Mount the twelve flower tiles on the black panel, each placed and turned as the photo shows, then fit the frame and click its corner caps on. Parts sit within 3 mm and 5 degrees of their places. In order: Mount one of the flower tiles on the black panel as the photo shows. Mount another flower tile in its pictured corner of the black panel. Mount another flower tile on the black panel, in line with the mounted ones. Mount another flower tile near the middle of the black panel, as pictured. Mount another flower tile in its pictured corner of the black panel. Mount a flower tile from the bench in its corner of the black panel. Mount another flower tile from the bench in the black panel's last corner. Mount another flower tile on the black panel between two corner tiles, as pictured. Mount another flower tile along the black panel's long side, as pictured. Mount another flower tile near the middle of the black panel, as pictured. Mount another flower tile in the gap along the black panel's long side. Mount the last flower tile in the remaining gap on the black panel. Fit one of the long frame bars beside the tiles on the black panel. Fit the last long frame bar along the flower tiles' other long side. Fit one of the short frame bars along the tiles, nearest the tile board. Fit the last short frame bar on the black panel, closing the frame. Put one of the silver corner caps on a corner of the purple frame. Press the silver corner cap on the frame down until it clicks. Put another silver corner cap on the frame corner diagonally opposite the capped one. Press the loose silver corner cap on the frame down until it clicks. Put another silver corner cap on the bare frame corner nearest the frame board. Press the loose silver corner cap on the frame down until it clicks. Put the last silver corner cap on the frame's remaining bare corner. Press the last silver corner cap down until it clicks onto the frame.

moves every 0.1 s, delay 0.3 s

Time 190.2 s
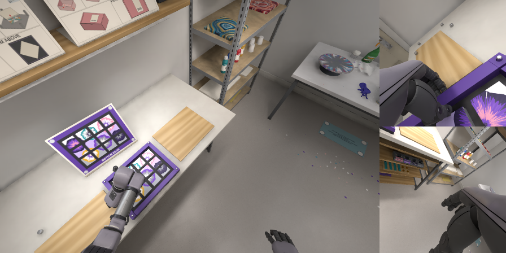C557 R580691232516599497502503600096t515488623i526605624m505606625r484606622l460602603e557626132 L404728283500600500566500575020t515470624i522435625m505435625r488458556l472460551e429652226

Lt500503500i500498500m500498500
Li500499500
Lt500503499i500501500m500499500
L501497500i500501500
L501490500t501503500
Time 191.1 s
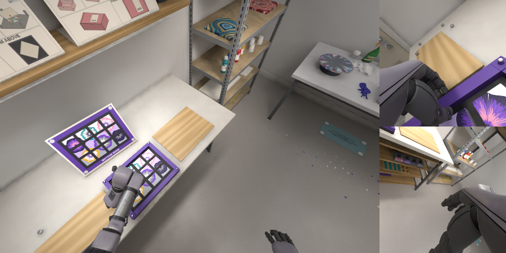C557 R580691232516599497502503600096t515488623i526605624m505606625r484606622l460602603e557626132 L404723283500600501566499575026t515475624i522434625m505433625r488458556l472460551e428652224

L459491474499505501500m500499500r500501505
L450496469499507501500i500499500l500500503
L445499466500508501500t500499500
L445500466500508501500r500500501
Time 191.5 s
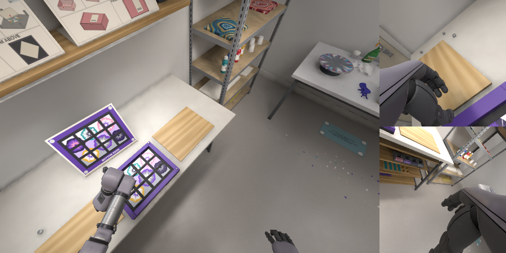C557 R580691232516599497502503600096t515488623i526605624m505606625r484606622l460602603e557626132 L393716276499600501570500571032t515478624i522431625m505431625r489460564l473463558e416650214

L445500466500508501500
L445500466500508500500
L445501465500508500500
L444500465500508501500
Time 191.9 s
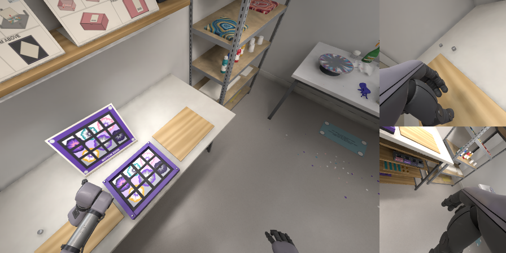C557 R580691232516599497502503600096t515488623i526605624m505606625r484606622l460602603e557626132 L369716261498600501578501562031t515477624i523430625m505430625r489460566l473462559e394639200

L445500466500507501500
L445500466500507501500
L444500465500508501500
L446500466500508501500
